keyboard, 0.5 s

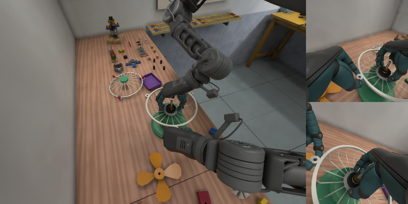R 63 433 338, 0 100 -1, -99 0 17, 47, tips 15 16 124, 24 78 125, 7 78 125, -10 40 66. L 68 414 230, 8 77 64, 99 0 -12, 5, tips 15 -32 125, 16 -60 126, 6 -44 74, -10 -40 66. Base. Camera 560, -1 76 64, 100 1 0

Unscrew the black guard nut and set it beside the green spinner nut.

R> x16 thumb 0 8 0 index 0 -9 0 middle 0 -10 0 L> x5 thumb 0 -1 -1 middle 0 0 -4 ring 0 0 -5
